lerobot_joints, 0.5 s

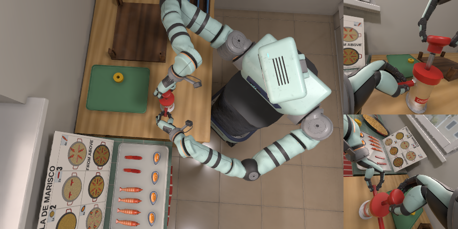R joints 117 96 -62 130 124 -113 111, 485 -264 210, -1 -1 -100, 97 -23 -1, 37, tips 13 14 105, 20 64 105, 5 63 105. L joints 92 15 -47 73 107 -60 49, 531 -221 102, -54 -57 -61, -70 71 -4, 8, tips 13 -28 104, 17 -47 105, 3 -49 105. Torso joints 90. Base. Camera 648 -43 1067, -14 -16 -98, -75 66 0
{"right_j1.pos": 117.5, "right_j2.pos": 96.1, "right_j3.pos": -62.1, "right_j4.pos": 130.0, "right_j5.pos": 124.2, "right_j6.pos": -112.9, "right_j7.pos": 111.2, "right_grip.pos": 46, "right_thumb_x.pos": 12.9, "right_thumb_y.pos": 13.9, "right_thumb_z.pos": 104.6, "right_index_x.pos": 20.1, "right_index_y.pos": 63.6, "right_index_z.pos": 105.0, "right_middle_x.pos": 5.2, "right_middle_y.pos": 63.4, "right_middle_z.pos": 104.9, "left_j1.pos": 91.8, "left_j2.pos": 15.3, "left_j3.pos": -46.8, "left_j4.pos": 72.8, "left_j5.pos": 106.5, "left_j6.pos": -60.5, "left_j7.pos": 49.0, "left_grip.pos": 9, "left_thumb_x.pos": 12.7, "left_thumb_y.pos": -27.9, "left_thumb_z.pos": 103.9, "left_index_x.pos": 17.0, "left_index_y.pos": -47.1, "left_index_z.pos": 105.0, "left_middle_x.pos": 3.0, "left_middle_y.pos": -49.1, "left_middle_z.pos": 105.0, "t1.pos": 90.3, "forward.pos": 0.0, "left.pos": 0.0, "turn_left.pos": 0.0}

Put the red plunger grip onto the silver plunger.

{"right_j1.pos": 129.9, "right_j2.pos": 87.9, "right_j3.pos": -76.0, "right_j4.pos": 128.0, "right_j5.pos": 137.1, "right_j6.pos": -136.0, "right_j7.pos": 152.3, "right_grip.pos": 49, "right_thumb_x.pos": 13.1, "right_thumb_y.pos": 12.8, "right_thumb_z.pos": 104.6, "right_index_x.pos": 20.1, "right_index_y.pos": 64.8, "right_index_z.pos": 105.1, "right_middle_x.pos": 5.2, "right_middle_y.pos": 64.4, "right_middle_z.pos": 105.0, "left_j1.pos": 91.9, "left_j2.pos": 15.3, "left_j3.pos": -46.9, "left_j4.pos": 72.9, "left_j5.pos": 106.3, "left_j6.pos": -60.5, "left_j7.pos": 49.1, "left_grip.pos": 0, "left_thumb_x.pos": 12.0, "left_thumb_y.pos": -40.9, "left_thumb_z.pos": 99.7, "left_index_x.pos": 16.7, "left_index_y.pos": -41.6, "left_index_z.pos": 102.9, "left_middle_x.pos": 3.7, "left_middle_y.pos": -41.0, "left_middle_z.pos": 100.9, "t1.pos": 89.9, "forward.pos": -0.1, "left.pos": -0.1, "turn_left.pos": 0.0}
